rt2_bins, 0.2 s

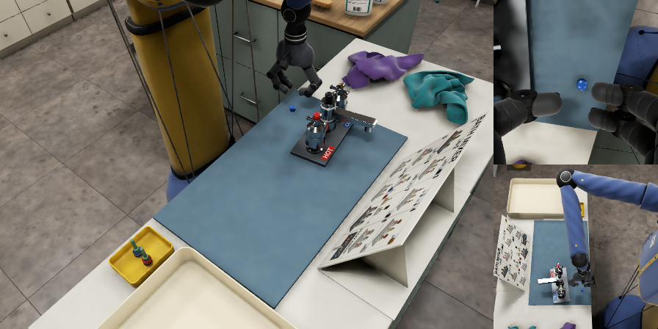R 483 42 94, 0 0 -100, -96 -30 0, 28, tips 0 -26 158, 15 25 160, -15 24 160. Camera 1189 -670 885, -54 39 -74, 64 76 -7

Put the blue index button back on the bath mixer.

0 122 131 118 128 128 128 208 128 128 128 128 128 128 128 128 128
